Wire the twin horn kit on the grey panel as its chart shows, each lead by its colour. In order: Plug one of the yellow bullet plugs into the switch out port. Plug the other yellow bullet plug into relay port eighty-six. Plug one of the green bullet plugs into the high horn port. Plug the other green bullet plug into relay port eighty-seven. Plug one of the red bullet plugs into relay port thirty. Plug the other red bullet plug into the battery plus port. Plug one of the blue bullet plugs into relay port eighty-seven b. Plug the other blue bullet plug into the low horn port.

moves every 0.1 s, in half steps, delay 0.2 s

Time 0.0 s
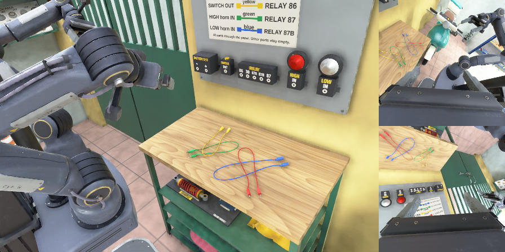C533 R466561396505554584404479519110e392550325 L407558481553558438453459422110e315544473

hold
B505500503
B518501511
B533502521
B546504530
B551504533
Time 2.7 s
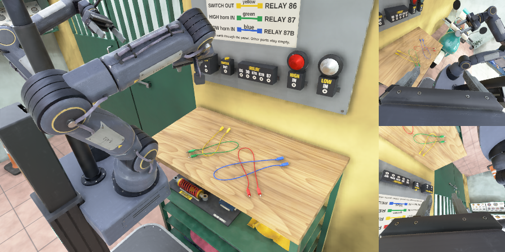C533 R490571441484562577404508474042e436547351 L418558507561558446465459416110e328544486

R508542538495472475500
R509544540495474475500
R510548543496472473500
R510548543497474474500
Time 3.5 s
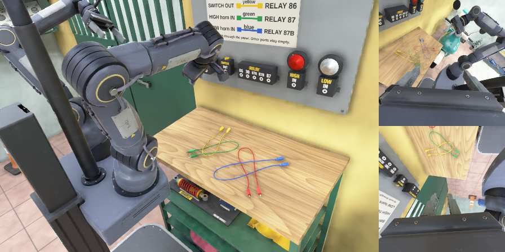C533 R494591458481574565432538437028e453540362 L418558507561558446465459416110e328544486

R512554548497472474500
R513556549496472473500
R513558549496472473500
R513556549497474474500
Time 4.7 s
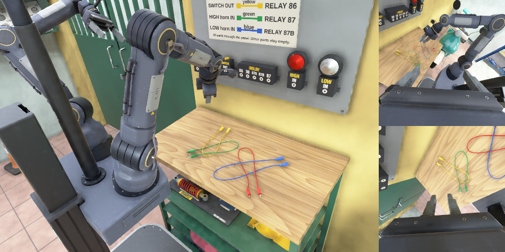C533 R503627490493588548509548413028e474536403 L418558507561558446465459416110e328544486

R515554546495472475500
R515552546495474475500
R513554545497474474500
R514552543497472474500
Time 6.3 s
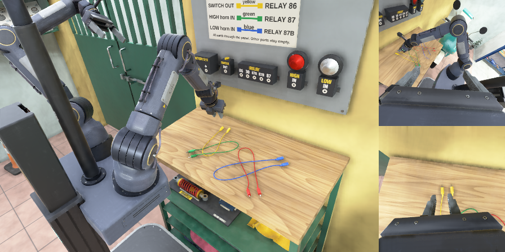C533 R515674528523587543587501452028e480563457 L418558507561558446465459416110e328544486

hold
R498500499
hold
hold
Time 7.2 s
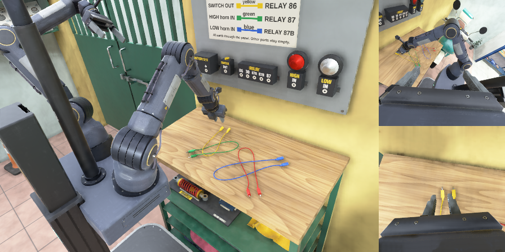C533 R516683531524587544588500452028e481569462 L418558507561558446465459416110e328544486

R505548507
R503542508500502500500
R506530505
R503520504
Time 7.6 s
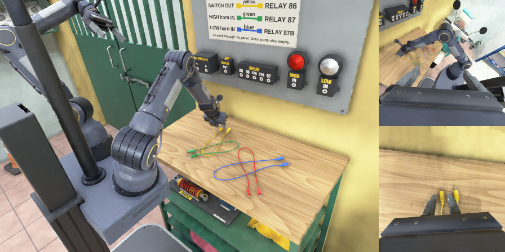C533 R517693534526587543586500450028e481578468 L418558507561558446465458416110e328544486

R499510502
hold
hold
R500504500
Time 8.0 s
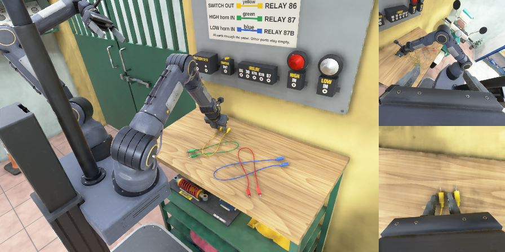C533 R518696534526587543586500449028e482582469 L418558507561558446465459416110e328544486

R500502500500500500472
hold
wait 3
R501502498
hold
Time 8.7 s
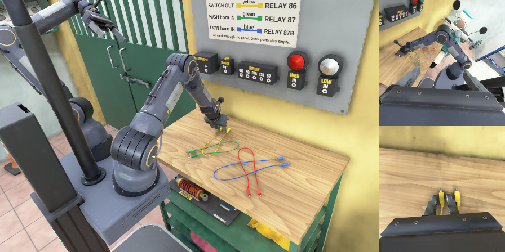C533 R518696534525587543586500449017e482582469 L418558507561558446465458416110e328544486

hold
hold
hold
R497482496
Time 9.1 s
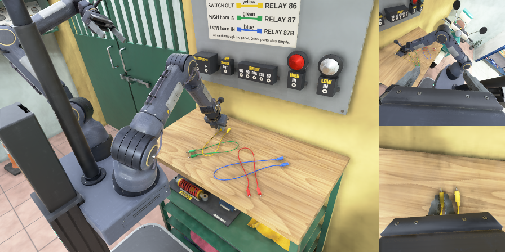C533 R518696534525587543586500449011e482582469 L418558507561558446465458416110e328544486

R496460494
R495434493500502500500
R492418489500504500500
R487404489500506500500
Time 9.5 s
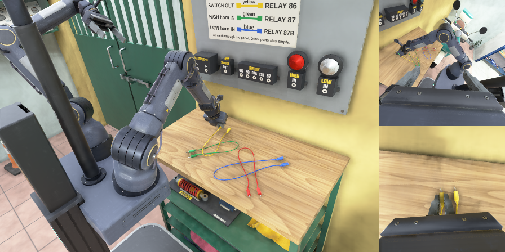C533 R517691534526587543586500449011e481578468 L418558507561558446465458416110e328544486

R486398488500508500500
R485394490500508500500
R485398490500510500500
R486398493500510500500
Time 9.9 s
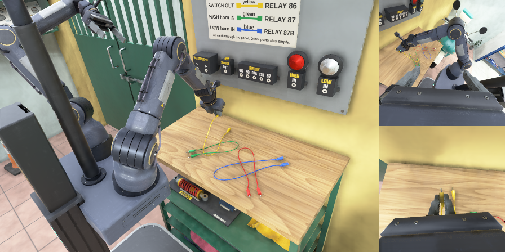C533 R515670531528586542583500445011e475564461 L418558507561557446465458416110e328544486

R485396495500510500500
R489394499500510500500
R496396504500510500500
R505398516498512499500
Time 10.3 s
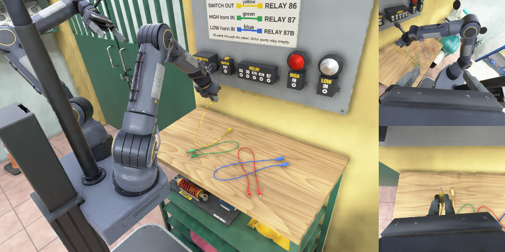C533 R512648530530586540579500439011e467551452 L418558507561558446465458416110e328544486

R516408526498512499500
R529434537500510500500
R538460541
R537482538501504498500
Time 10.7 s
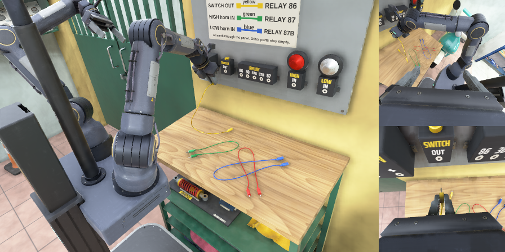C533 R514627535534587537574500433011e462546447 L418558507561558446465458416110e328544486

R528494530501502498500
R514500516
hold
R501500498
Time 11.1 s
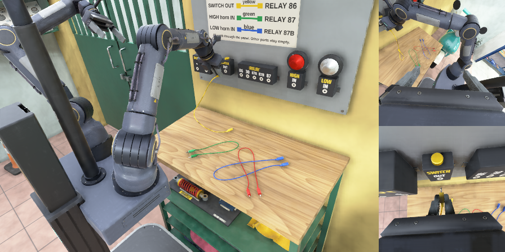C533 R521623542535587536572499431011e466552453 L418558507561558446465458416110e328544486

hold
hold
hold
hold
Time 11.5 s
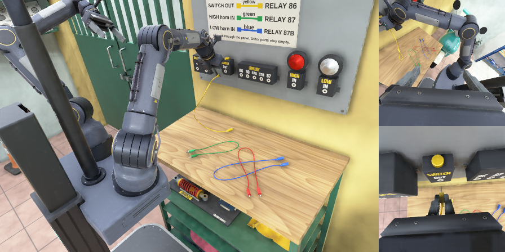C533 R521623543535586536572499431011e466552454 L418558507561558446465458416110e328544486

hold
R499500497
hold
hold
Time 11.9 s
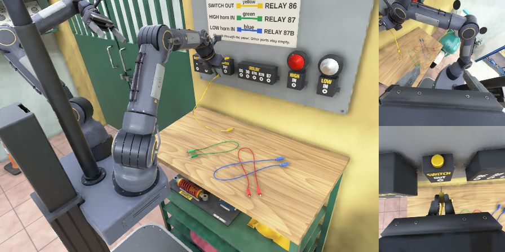C533 R521624543535586536572499431011e466552454 L418558507561558446465458416110e328544486

R504496502499500502500
R508494506
R511496510501500503500
R509500509
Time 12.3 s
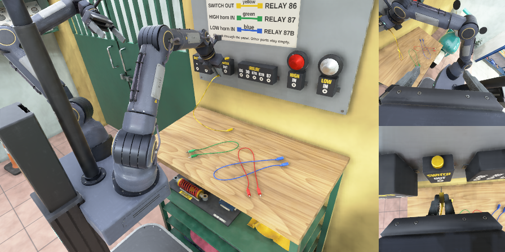C533 R521623543535587536572500431011e467553454 L418558507561558446465458416110e328544486

R507502508
R507500508
R507500508
R508500506
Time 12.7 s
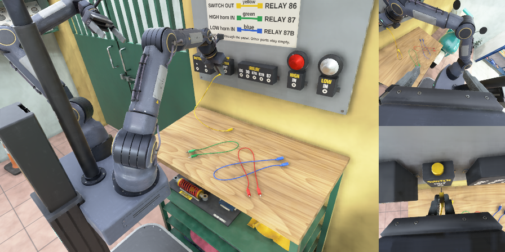C533 R523623545534587536572501431011e469555456 L418558507561558446465458416110e328544486

R508500506
R508498506
R508498506
R505500503501500498500
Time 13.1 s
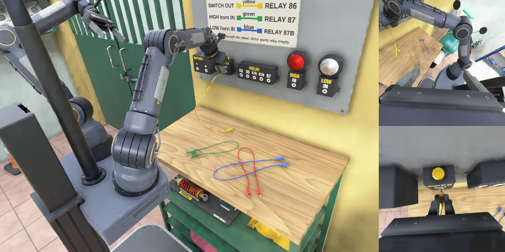C533 R525623547533587536572501431011e470557457 L418558507561558446465459416110e328544486

hold
hold
R507498504
R511498510
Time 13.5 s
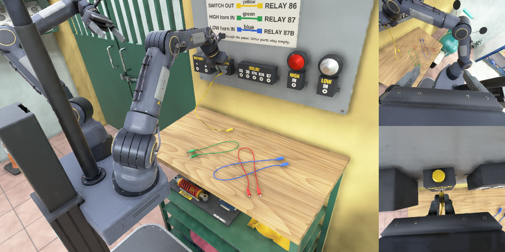C533 R525623547534587536573500431011e470558458 L418558507561558446465458416110e328544486

R515500514
R517500515
R514500512
hold
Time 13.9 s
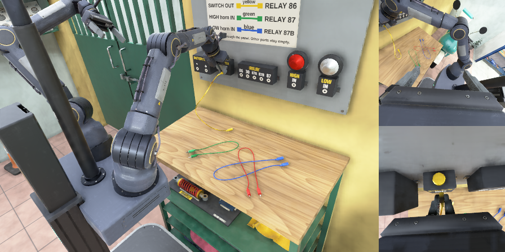C533 R526623549533588535572500431011e471560459 L418558507561558446465459416110e328544486

hold
R504500502
R500500496
R498500495
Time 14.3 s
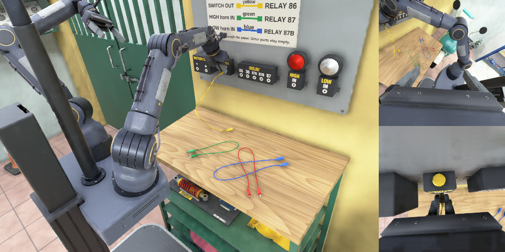C533 R526623549533588535573500431011e472561460 L418558507561558446465459416110e328544486

hold
hold
hold
R498498495
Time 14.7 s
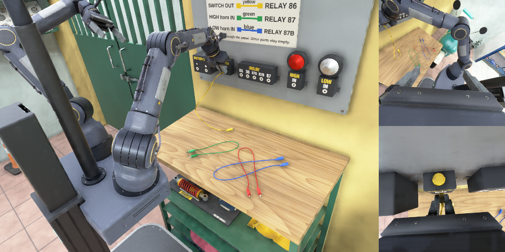C533 R526623549534587536573500431011e471559459 L418558507561558446465458416110e328544486

hold
R498498495500500500517
hold
hold
hold
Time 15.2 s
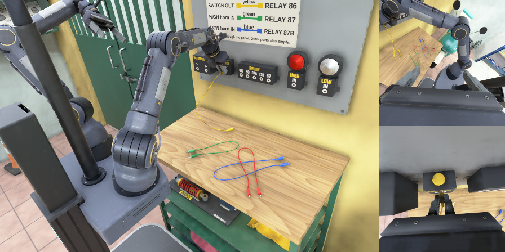C533 R526623549534587537573501431011e471559459 L418558507561558446465458416110e328544486

hold
hold
R493496492
R481486479
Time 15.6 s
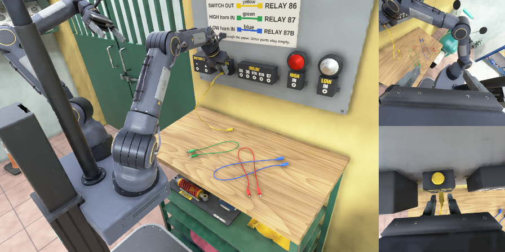C533 R526623548534587536573500431028e471558458 L418558507561558446465458416110e328544486

R473474460
R472466439
R484476420
R510498409
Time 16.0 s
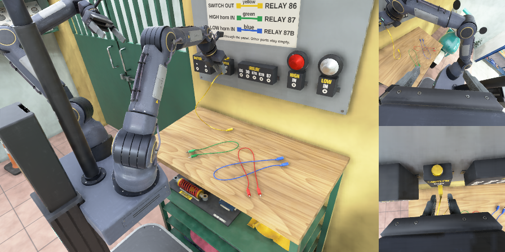C533 R522619542534587536573500431028e469554454 L418558507561557446465458416110e328544486

R530530412498506499500
R534560428500514500500
R527586451499518502500
R519596471500518500500e495522538
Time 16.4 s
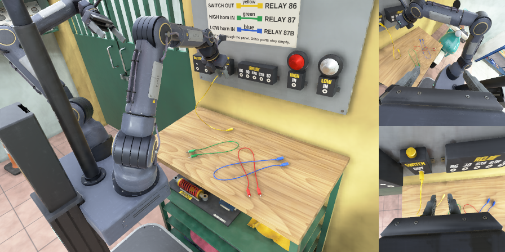C533 R525621525535587535571500429028e467544441 L418558507561558446465458416110e328544486

R509606487498516499500e489532557
R497606501498514499500
R493608510500514500500
R488606514500512500500
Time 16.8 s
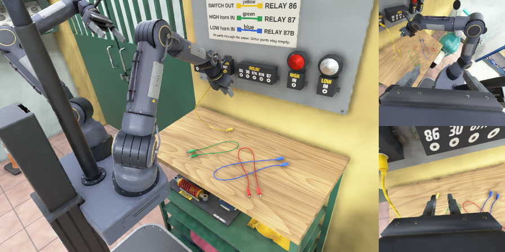C533 R528642520539587530561500421028e467547447 L418558507561558446465459416110e328544486

R487602518501512498500
R487602522501512498500
R488594523500510500500
R493580519500510500500
